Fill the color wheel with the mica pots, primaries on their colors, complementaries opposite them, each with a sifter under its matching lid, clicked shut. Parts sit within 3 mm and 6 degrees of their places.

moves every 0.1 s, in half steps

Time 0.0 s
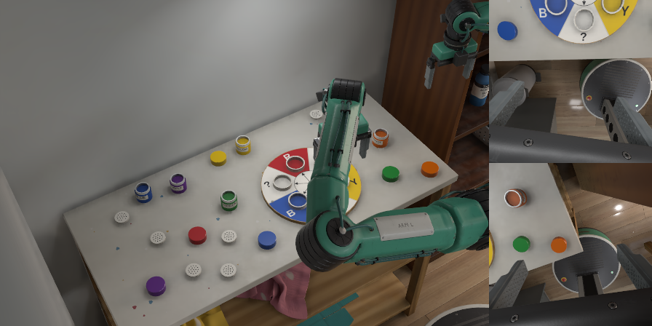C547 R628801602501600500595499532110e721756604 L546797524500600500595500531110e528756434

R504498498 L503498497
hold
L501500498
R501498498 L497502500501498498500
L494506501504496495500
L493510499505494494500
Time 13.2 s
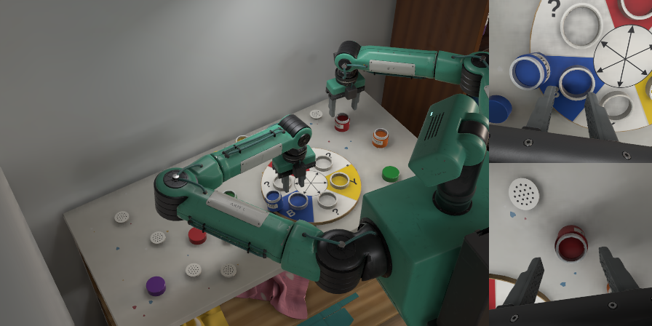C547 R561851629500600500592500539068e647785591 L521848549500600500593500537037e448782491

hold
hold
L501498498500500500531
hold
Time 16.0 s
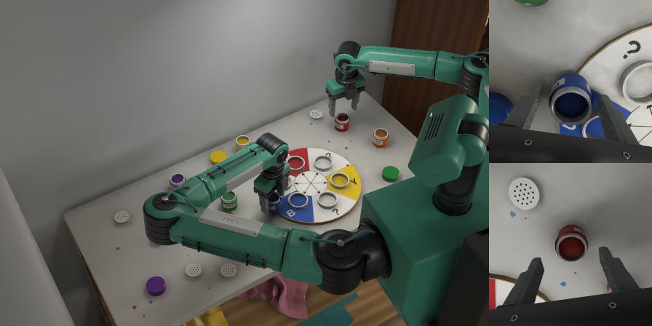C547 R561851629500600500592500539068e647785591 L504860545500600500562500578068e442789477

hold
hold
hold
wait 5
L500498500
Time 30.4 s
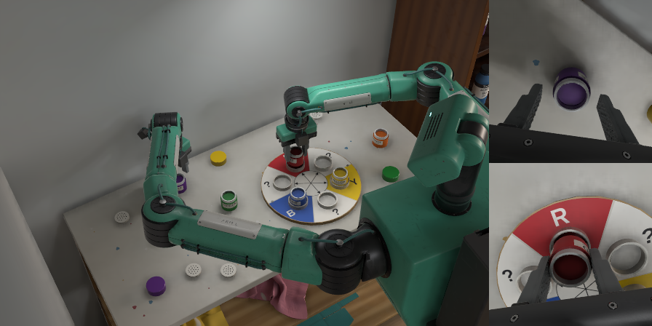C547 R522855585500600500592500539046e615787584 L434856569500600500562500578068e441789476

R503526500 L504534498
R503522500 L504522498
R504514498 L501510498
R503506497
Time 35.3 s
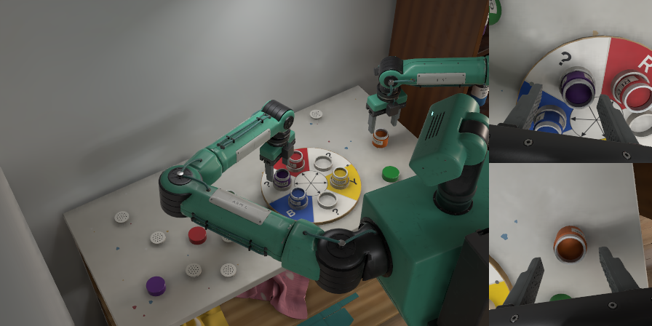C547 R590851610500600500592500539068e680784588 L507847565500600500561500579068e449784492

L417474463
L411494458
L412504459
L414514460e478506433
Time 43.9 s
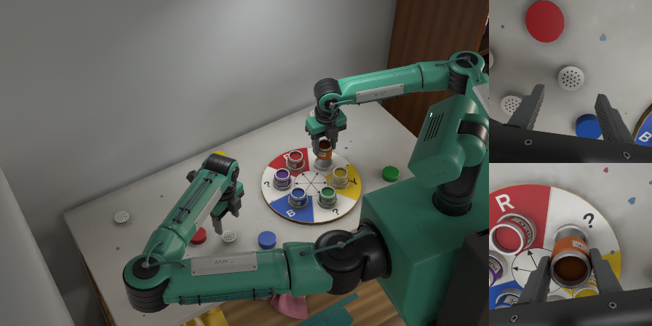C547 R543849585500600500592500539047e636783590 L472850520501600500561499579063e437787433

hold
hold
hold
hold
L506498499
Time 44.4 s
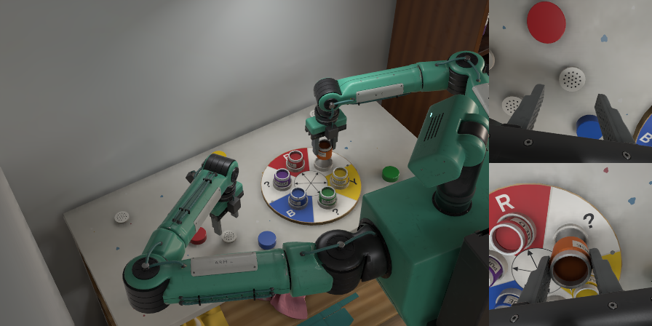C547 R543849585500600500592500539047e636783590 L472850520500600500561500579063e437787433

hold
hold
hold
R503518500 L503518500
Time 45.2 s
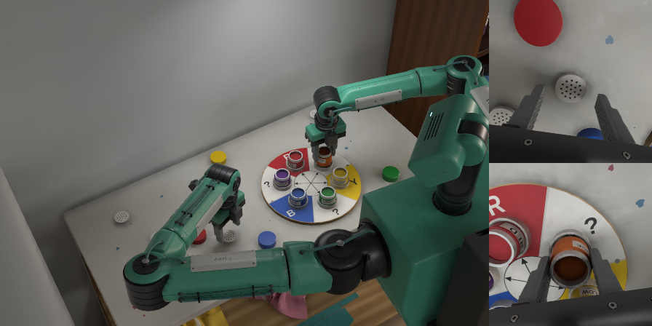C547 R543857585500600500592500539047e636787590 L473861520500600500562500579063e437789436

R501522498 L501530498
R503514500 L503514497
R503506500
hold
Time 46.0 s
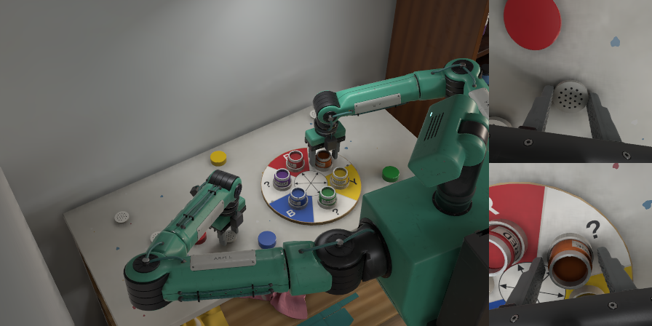C547 R543861585500600500592500539069e635789590 L473865520500600500562500578041e437790436

hold
R502480501500500500495 L503480500
R502450507 L503450500
R502434533 L511424509
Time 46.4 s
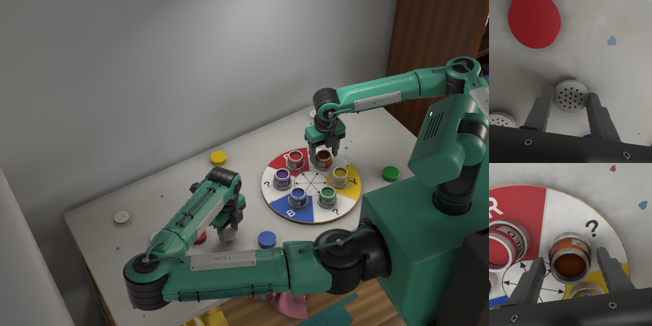C547 R543856586500600500592500539064e636787590 L473861520500600500562500578041e437789436

R500440570 L525412526
R500462598 L543422548e496474564
R501482612 L559448569
R500494614 L568472581
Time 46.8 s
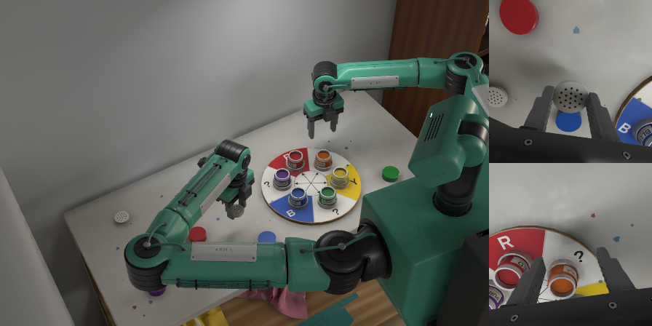C547 R543848605501600500592500539064e635784590 L481846530499600500562501578041e437784448

R500500614 L571488584501500498500
R498504612 L572496582
R498508612 L574498584e529488617
R499512602 L574498584
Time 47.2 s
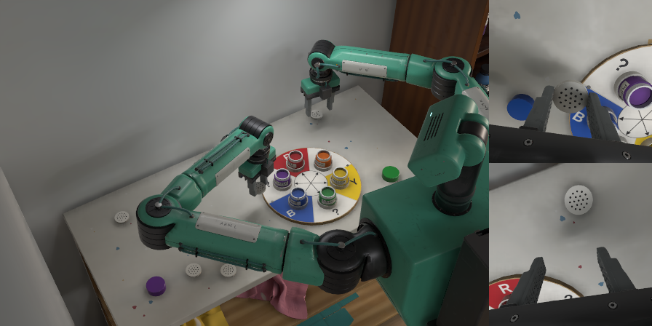C547 R542849630501600499592500539064e626787588 L497844548500600500562500578041e441782473

R500514585 L572498585
R501510555 L567498576
R502504523 L556498561
R503500503 L538498539
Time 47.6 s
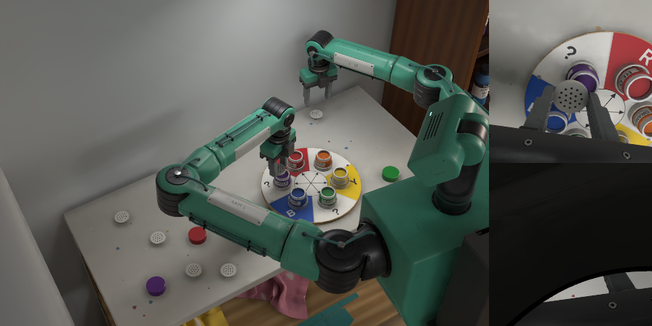C547 R542851643501600499592500539064e615789584 L509844563500600500562500578041e450782494

L517496517
hold
hold
hold
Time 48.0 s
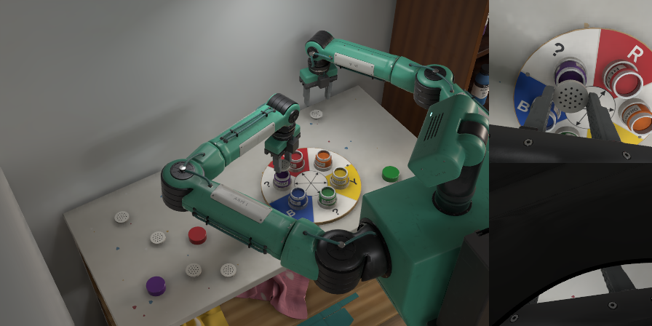C547 R542851643501600500592500539064e615789585 L512844567500600500562500578041e451782496

hold
hold
hold
R504498495
hold
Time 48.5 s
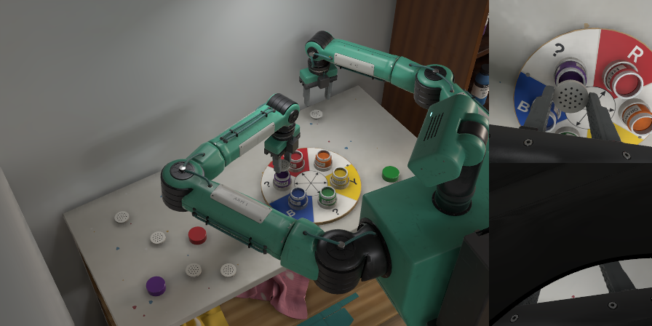C547 R542852643501600500592500539064e615789585 L512844567500600500562500578041e451782496

hold
hold
L501518498
L500536500
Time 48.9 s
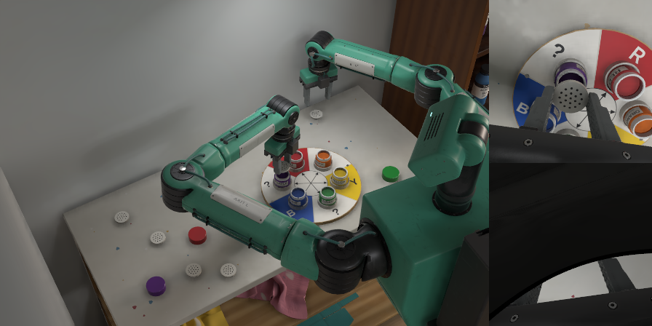C547 R542851643501600500592500539064e616789585 L512847567500600500562500578041e451783496

L502536501
L503526500e502506504
L503518497e502506504
L503512497e503506505
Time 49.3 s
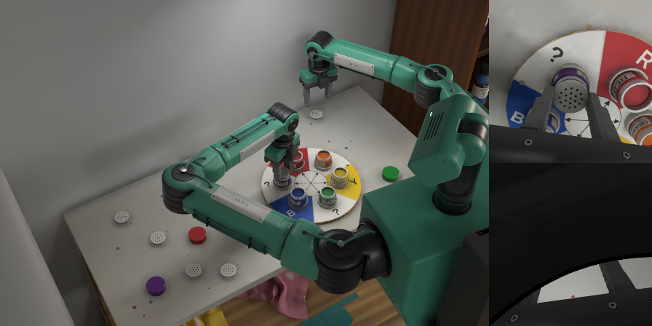C547 R542851643501600500592500539064e616789585 L512853567500600500562500578041e451785497

L501506498e503504505
L501504498500500500522
hold
hold
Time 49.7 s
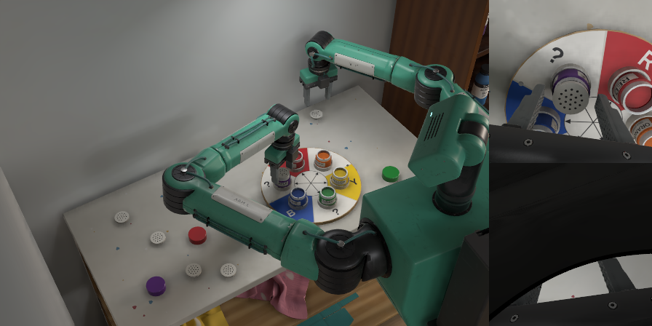C547 R542852643501600500592500539064e615789585 L512854567500600500562500578063e451785497

hold
L501492498
R504498498 L498466499
L490442497
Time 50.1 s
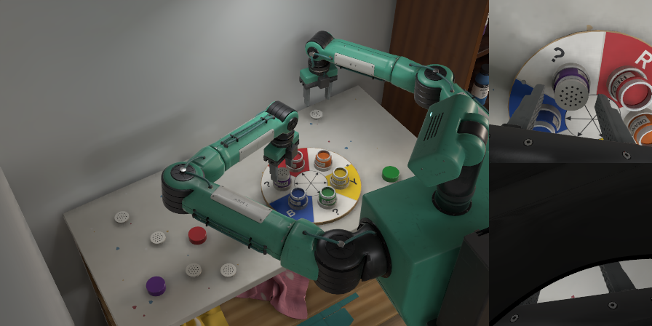C547 R542852643501600500592500539064e616789585 L511849567500600500562500578063e451784496

L460438488
L428450480
L407468475
L399486474e472494436
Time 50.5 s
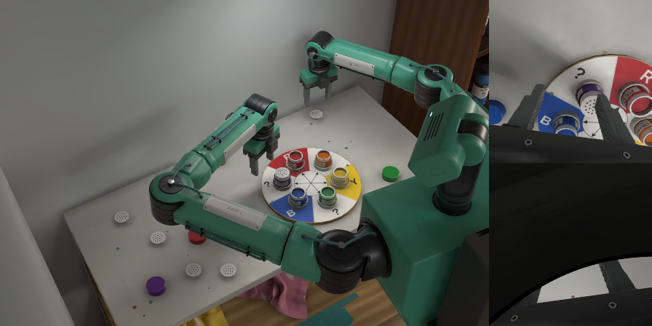C547 R542852643501600500592500539064e615789585 L495840563500600500562500578063e446781486

L398496473
L399496474
L398498473
L398498473
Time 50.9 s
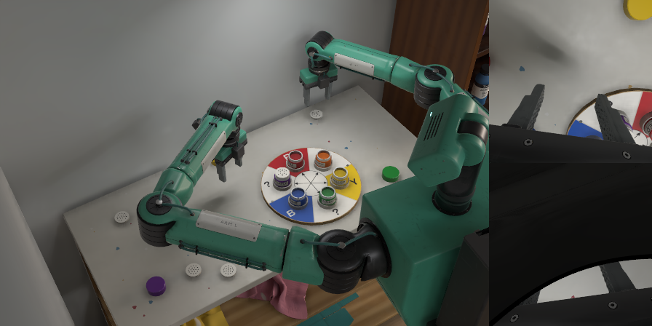C547 R542852643501600500592500539064e615789585 L472840558500600500562500578063e440782471

L398498473e488502451
L399498474e492500462
L399496474e494500467
L399498474
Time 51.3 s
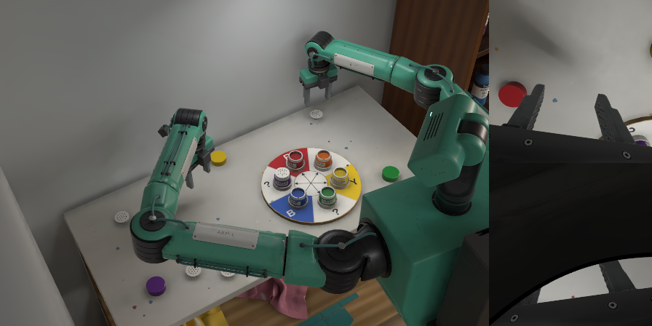C547 R542852643501600500592500539064e615789585 L453840554500600500562500578063e438782461

L399498474
L401498473
L401500473
L399504474
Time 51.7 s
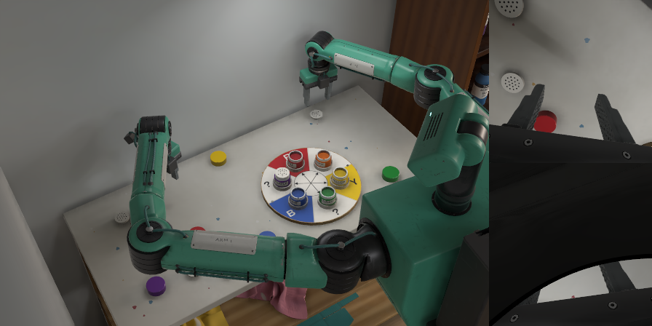C547 R542852643501600500592500539064e616789585 L427841548500600500562500578063e437784455

L399510474e500502500
L401516473e501502506
L404524475e501506514
L408532476
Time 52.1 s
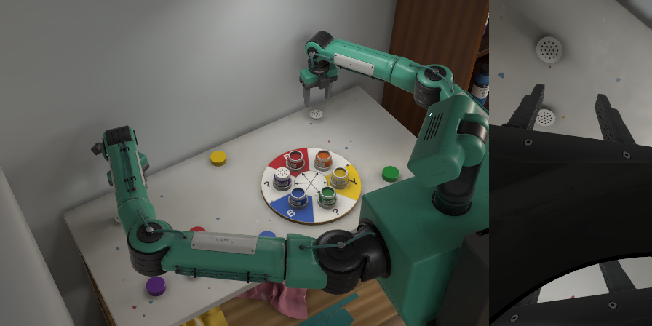C547 R542852643501600500592500539064e616789585 L405846543501600500562500578063e437785454

L426530480
L445524486
L471512492
hold
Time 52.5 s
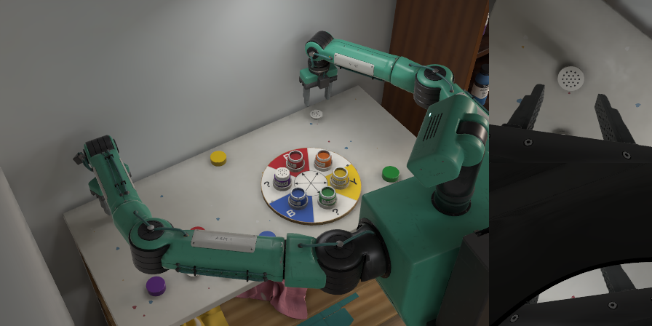C547 R542852643501600500592500539064e616789585 L394850541500600500562500578063e437787457

hold
hold
L503532500
R503498497 L503566500
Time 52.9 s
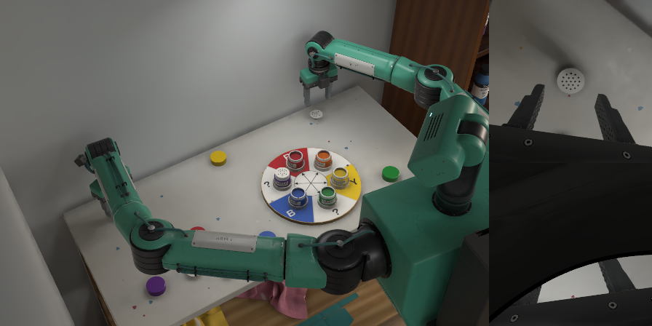C547 R542852643500600500592500539064e616789585 L395855541500600500562500578063e437788457

L503572500
L503554500
L504528498
hold
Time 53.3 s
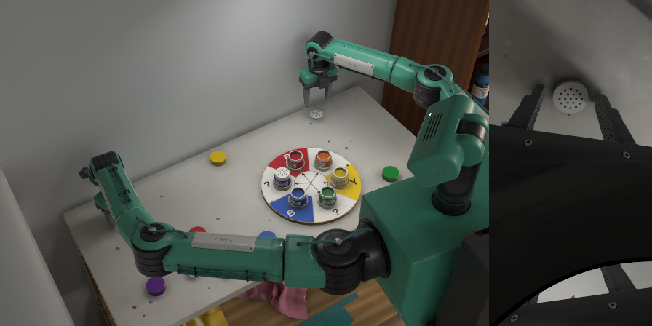C547 R542852643501600500592500539064e616789585 L395865541500600500562500578063e437793459

hold
L501496498500498500468
hold
hold
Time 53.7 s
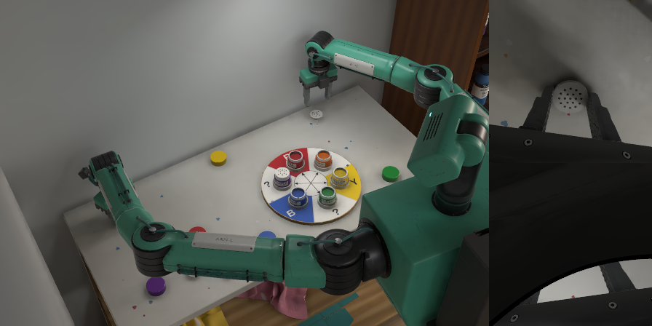C547 R542852643501600500592500539064e616789585 L395865541500600500562500579041e437793459

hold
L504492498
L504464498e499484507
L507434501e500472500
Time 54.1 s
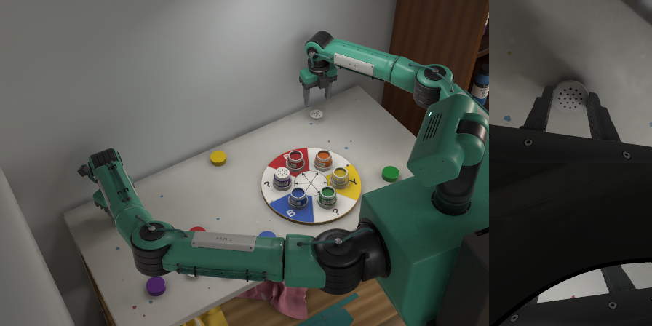C547 R542852643501600500592500539064e616789585 L395861541500600500561500579040e437791458

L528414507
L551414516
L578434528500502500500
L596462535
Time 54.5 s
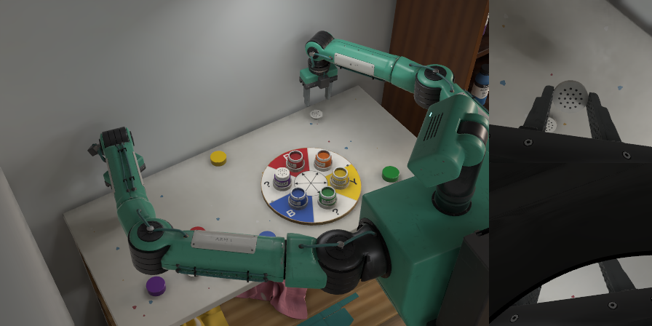C547 R542852643501600500592500539064e616789585 L407845546500600500562500578041e437786456

L605482537e502492517
L607492536e502494523
L607496536e504494527
L607498536
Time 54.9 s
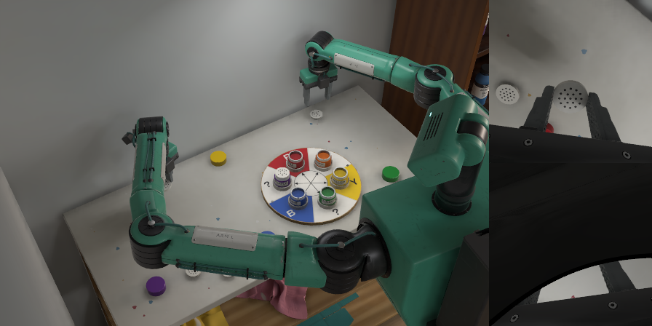C547 R542852643501600500592500539064e616789585 L430844553499600500562500578041e437784458

L608498539
L609498540
L609498538
L607498536e512496554
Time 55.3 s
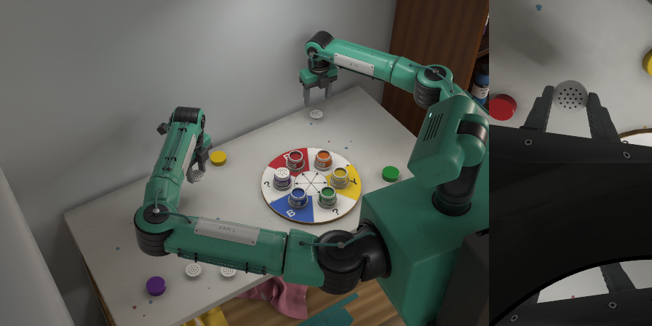C547 R542852643501600500592500539064e616789585 L453844561500600500562500578040e439784467

L607498536e516490560
L607496536
L609498538
L609498538
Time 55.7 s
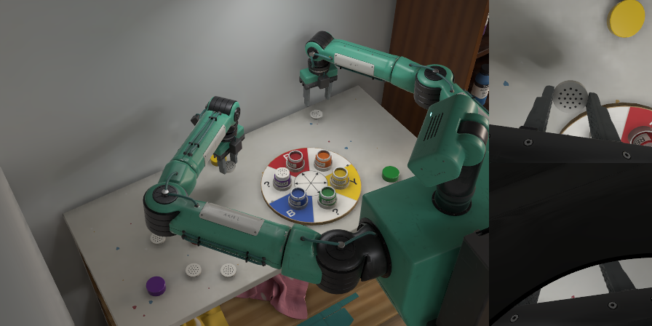C547 R542852643501600500592500539064e616789585 L476844569500600500562500578040e443783479

L609498538e532496575
L607496536
L607496536
L609498538
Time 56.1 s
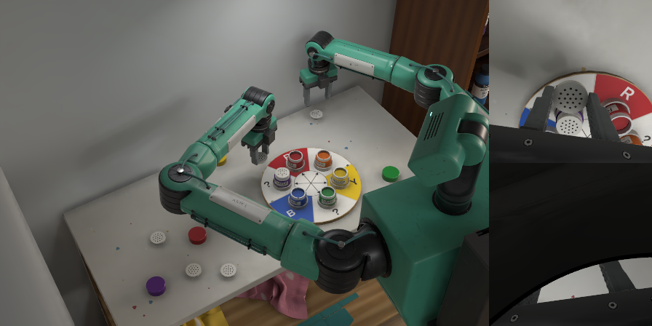C547 R542852643501600500592500539064e615789585 L499844577500600500562500578040e450782494

L607498536e549500576
L606498535e554494576
L590498530
L571498524
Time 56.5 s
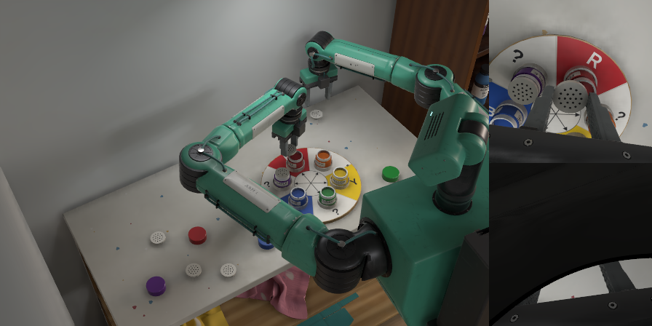C547 R542852643501600500592500539064e615789585 L520845584499600500562500578040e461781509

L540498512
hold
hold
L500498497498500499500
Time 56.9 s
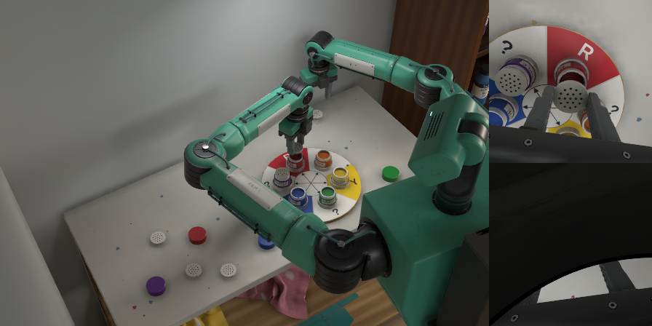C547 R542852643501600500592500539064e616789585 L523845585500600500562500578040e463782512

hold
L503498500
L503500500
L502514501
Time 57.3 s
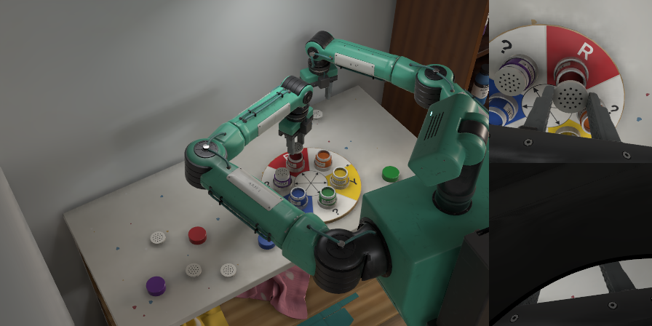C547 R542852643500600500592500539064e616789585 L523845585500600500562500578040e464782513

L500530503
L502534501
L503526500502500501500
L501516498
